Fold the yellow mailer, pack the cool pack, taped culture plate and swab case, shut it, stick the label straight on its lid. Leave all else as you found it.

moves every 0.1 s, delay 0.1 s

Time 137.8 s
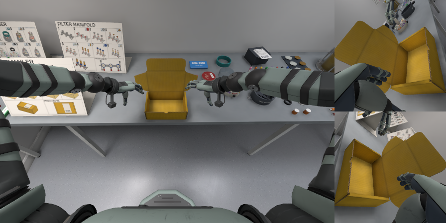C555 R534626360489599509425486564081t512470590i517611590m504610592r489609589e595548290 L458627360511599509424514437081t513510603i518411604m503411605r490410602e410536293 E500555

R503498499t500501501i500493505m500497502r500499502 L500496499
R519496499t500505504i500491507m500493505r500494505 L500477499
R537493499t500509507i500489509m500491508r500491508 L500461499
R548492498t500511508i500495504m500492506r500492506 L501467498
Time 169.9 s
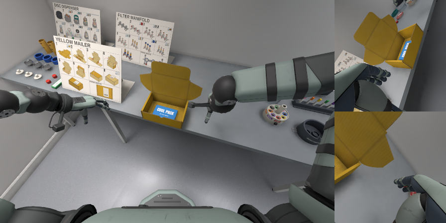C555 R541621338500600500531500595081t513477596i517601598m503603597r489603595e578532293 L424619329505600505426507433081t513510603i518411604m503411605r490410602e391525262 E500555

L461503462498499502500e509485484
Ri501503497 L460502461498499502500e515482493
Ri501503497 L461502462498498502500e515485501
L460503461498498502500e513489506
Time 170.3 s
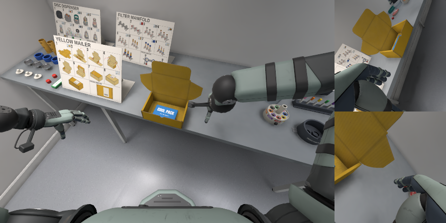C555 R541620339500600500531500595081t513477596i518602598m503603597r489603595e579532293 L407620314503600503427504432081t513510603i518411604m503411605r490410602e393520254 E500555

Ri500503497 L459504461498498502500e510494511
Ri500503497 L463503464498499502500e506499513
Ri500503497 L476501477e502501509
Ri500503497 L492500490
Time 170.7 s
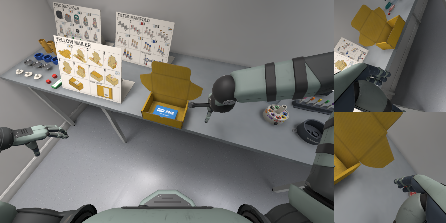C555 R541621339500600500531500595081t513477596i518602598m503603597r489603595e579532293 L391622299500600500428501430081t513510603i518411604m503411605r490410602e397517257 E500555

Ri500503497
Ri500503497
Ri500503497
Ri500503497
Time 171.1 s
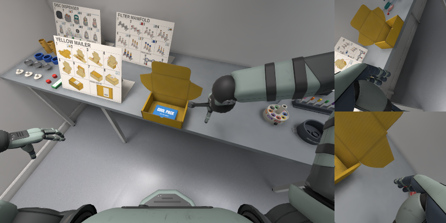C555 R541621339500600500531500595081t513477596i517602598m503603597r489603595e578532293 L390622298500600500428500430081t513510603i518411604m503411605r490410602e397517257 E500555

hold
L501499500
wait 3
B502497499
B510487496
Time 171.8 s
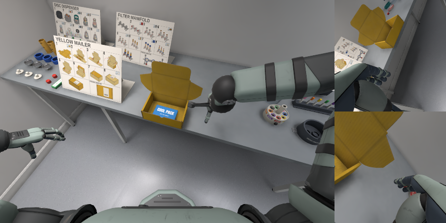C555 R541621339500600500531500595081t513477596i517602598m503603597r489603595e578532293 L390622298500600500428500430081t513510603i518411604m503411605r490410602e397517257 E500555

R502500499 B520475493
B528463490
B532457488
B533455487
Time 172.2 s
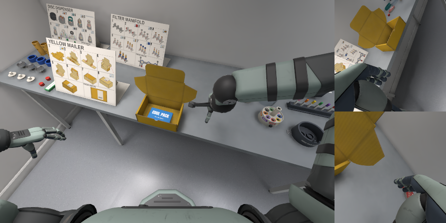C555 R542620339501600500532500595081t513477596i517602598m503603597r489603595e581532294 L392622299501600500428501430081t513510603i518411604m503411605r490410602e400517259 E500555

B530461489
B522471492
B512484495
hold
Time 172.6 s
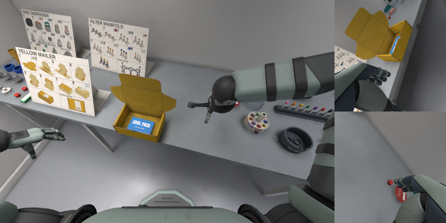C555 R540621338500600500531501595081t513477596i517602598m503603597r489603595e576531291 L389621297500600500428500430081t513510603i518411604m503411605r490410602e395517256 E500555

hold
hold
hold
hold
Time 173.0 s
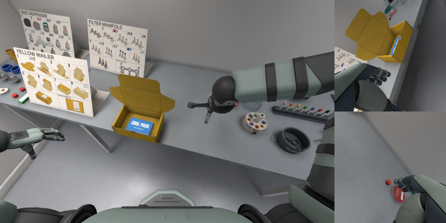C555 R541620339501600500531500595081t513477596i517602598m503603597r489603595e580532293 L391622298501600501428501430081t513510603i518411604m503411605r490410602e398517258 E500555

hold
hold
hold
hold
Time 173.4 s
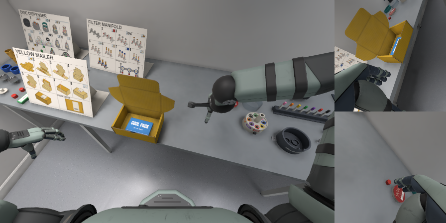C555 R541621338500600500531500595081t513477596i517602598m503603597r489603595e578532292 L390622298500600500428500430081t513510603i518411604m503411605r490410602e397517257 E500555

hold
hold
hold
hold
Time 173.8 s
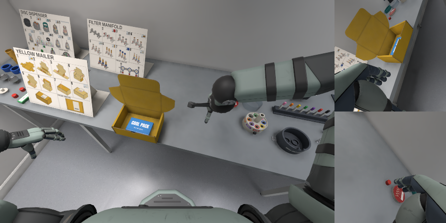C555 R541621339500600500531500595081t513477596i517602598m503603597r489603595e579532293 L390622298500600500428500430081t513510603i518411604m503411605r490410602e397517257 E500555

hold
R516500513500498500500
R532501527500496500500
R542502535500495501500
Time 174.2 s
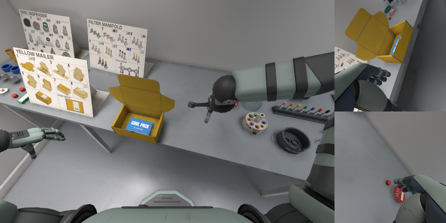C555 R543621340501600500530500595081t513477596i517602598m503603597r489603595e581532292 L390622298500600500428500430081t513510603i518411604m503411605r490410602e397517257 E500555

R542501535500494501500
R541501535501494500500
R540500535501494500500
R539500534501495500500
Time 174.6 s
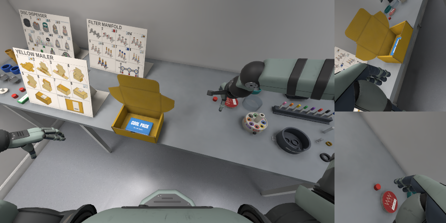C555 R559621355500600500523500597081t513477596i517602598m503603597r489603595e593538287 L390622298500600500428500430081t513510603i518411604m503411605r490410602e397517257 E500555

R540500534500495500500
R539501534500495500500
R539503534501495500500
R534509530501495500500
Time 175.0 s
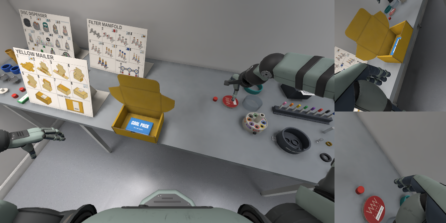C555 R576622370500600499516501599081t513477596i517602598m503603597r489603595e596543287 L390622298500600500428500430081t513510603i518411604m503411605r490410602e397517257 E500555

R528516524501496500500
R519527516
R512537509501499500500
R506545503e497531511
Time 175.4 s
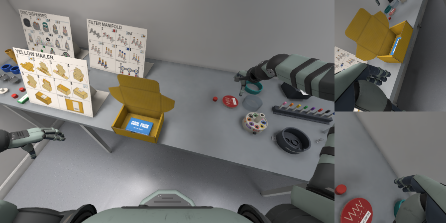C555 R587629380499600500510500599081t513477596i517602598m503603597r489603595e595551292 L390622298500600500428500430081t513510603i518411604m503411605r490410602e397517257 E500555

R502546500e496532511
R500531498500500500500e497523507
R499512498e497508503
Re499502501
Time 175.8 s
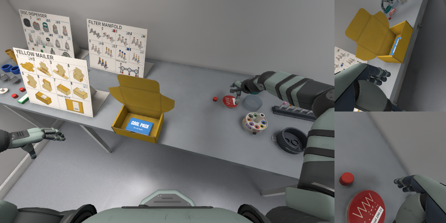C555 R589646381500600500510500600081t513477596i517602598m503603597r489603595e593562296 L390622298500600500428500430081t513510603i518411604m503411605r490410602e397517257 E500555

hold
hold
hold
hold
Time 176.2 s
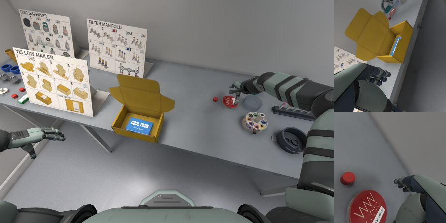C555 R589646381500600500510500600081t513477596i517602598m503603597r489603595e594562296 L390622298500600500428500430081t513510603i518411604m503411605r490410602e397517257 E500555

hold
hold
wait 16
R502515500
R503530501
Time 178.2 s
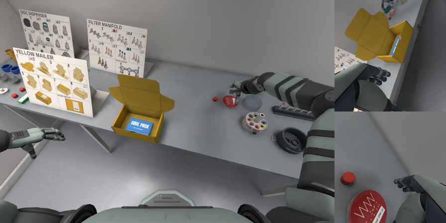C555 R589646382500600500510500600081t513477596i517602598m503603597r489603595e594562296 L390622298500600500428500430081t513510603i518411604m503411605r490410602e397517257 E500555

R502533501
R501523501
R501518499
R501515498
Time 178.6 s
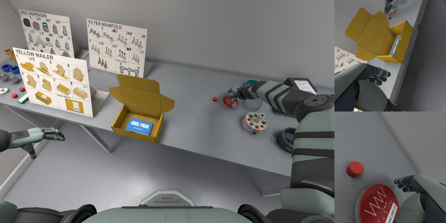C555 R589658382499600500510500600081t513477596i517602598m503603597r489603595e591570298 L390622298500600500428500430081t513510603i518411604m503411605r490410602e397517257 E500555

R500509498
hold
hold
hold
hold
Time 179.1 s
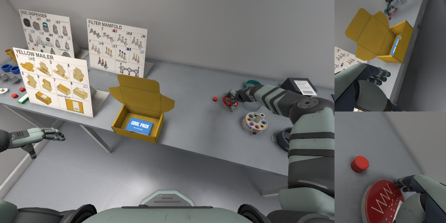C555 R589662382500600500510500600081t513477596i517602598m503603597r489603595e590573299 L390622298500600500428500430081t513510603i518411604m503411605r490410602e397517257 E500555

hold
hold
R500498499
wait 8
Rt500504502i500485507m500497502r500496503
Rt500505503i500483507m500495503r500495504
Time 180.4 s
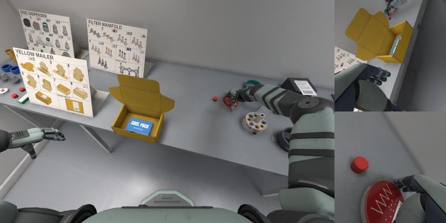C555 R589662382500600500510500600081t513477596i517602598m503603597r489603595e590573299 L390622298500600500428500430081t513510603i518411604m503411605r490410602e397517257 E500555

Rr500494503
Ri500499500m500495503r500494504
Rt500500501m500496503r500494503
Rt500498498m500496503r500495503
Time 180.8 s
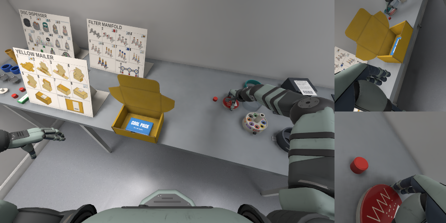C555 R589661382500600500510500600081t513481599i517585606m503597601r489596599e590573299 L390622298500600500428500430081t513510603i518411604m503411605r490410602e397517257 E500555

Rm500495503r500494502
Rt500498498m500495503r500495501
Rm500495502r500495501
Rm500494501r500495500
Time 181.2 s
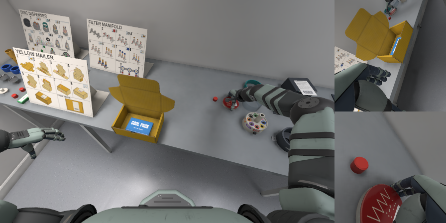C555 R589661382500600500510500600081t513479597i517585605m503592604r489589602e590573299 L390622298500600500428500430081t513510603i518411604m503411605r490410602e397517257 E500555

Rm500494500r500494500
Rr500495500
Rm500495501r500494500
Rt500499499m500493501r500494500
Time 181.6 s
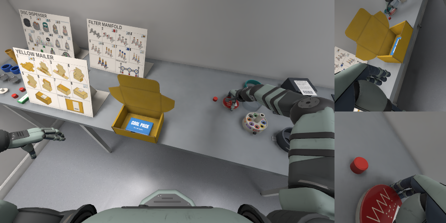C555 R589661382500600500510500600081t513478597i517585605m504587605r489583602e590573299 L390622298500600500428500430081t513510603i518411604m503411605r490410602e397517257 E500555

Rt500498499r500495500
Rt500497498r500494500
Rm500495500r500494500
Rt500498498m500495500r500495500
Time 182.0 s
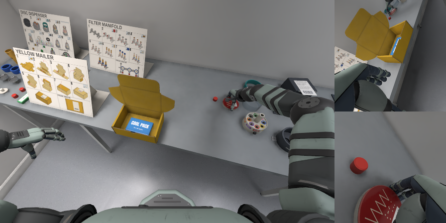C555 R589661382500600500510500600081t513476596i517585605m504583605r489576602e590573299 L390622298500600500428500430081t513510603i518411604m503411605r490410602e397517257 E500555

Rm500495500r500495500
Rt500499499m500495500r500495500
Rm500494500r500495500
Rr500501500
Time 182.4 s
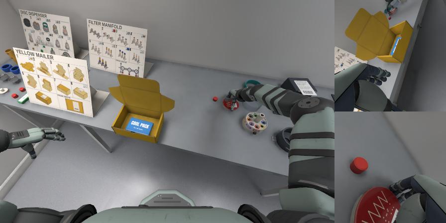C555 R589661382500600500510500600081t513473593i517585605m504580605r489570602e590573299 L390622298500600500428500430081t513510603i518411604m503411605r490410602e397517257 E500555

Rm500494501
hold
Rm500495500
Rm500495500
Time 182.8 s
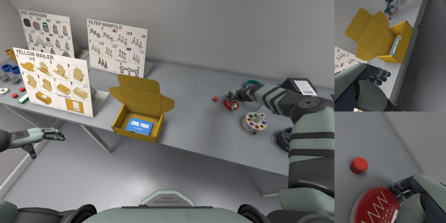C555 R589661382500600500510500600081t513473593i517586605m504575605r489571602e590573299 L390622298500600500428500430081t513510603i518411604m503411605r490410602e397517257 E500555

Rm500495500
Rm500495500
Rm500495500
Rt500503502i500499500m500499500r500504500
Rt500508505i500496501m500499500
Rt500511506i500494502m500497500
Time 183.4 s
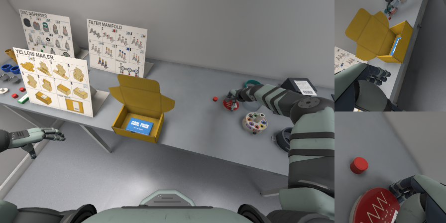C555 R589661382500600500510500600081t513473594i517584606m504571605r489573602e590573299 L390622298500600500428500430081t513510603i518411604m503411605r490410602e397517257 E500555

Rt499505503i501500500m500498500r500501500
Rt499502501i501503499m500496500r500499500
Rt499500500
hold
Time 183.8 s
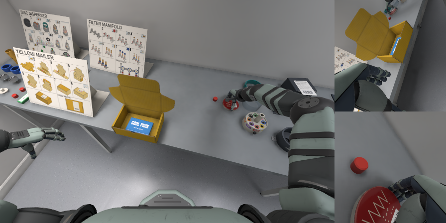C555 R589661382500600500510500600081t513476595i518582606m503573605r489574602e590573299 L390622298500600500428500430081t513510603i518411604m503411605r490410602e397517257 E500555

Rt499503501i500499500m500494499r500499500
Rt499501501m500497500
Rt500499500i500499500m501500500r500501500
Rt500499499i500501500m500501500
Rt500499499i500502500r500502500
Rt500499499i500503500m500501500r500502500
Rt500498499m500502501r500502500
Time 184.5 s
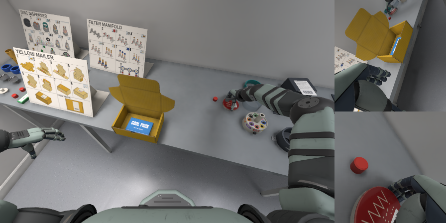C555 R589661382500600500510500600081t513475594i518583606m504574605r489574602e590573299 L390622298500600500428500430081t513510603i518411604m503411605r490410602e397517257 E500555

Rt500495496i500505498m500507501r500505500
Rt500495495i500513493m500516500r500510500
Rm500523498r500513499
Rt499499498i500513492m500525494r500515497
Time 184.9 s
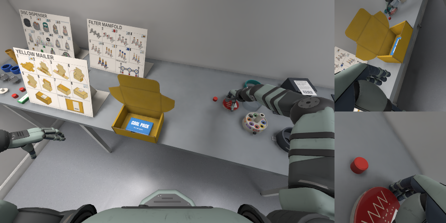C555 R589661382500600500510500600081t513470591i518588605m503579605r489580602e590573299 L390622298500600500428500430081t513510603i518411604m503411605r490410602e397517257 E500555

Ri500509495m500523490r500514495
Rm500513491r500511495
Rm500502496r500509495
Rt500501501m500496500
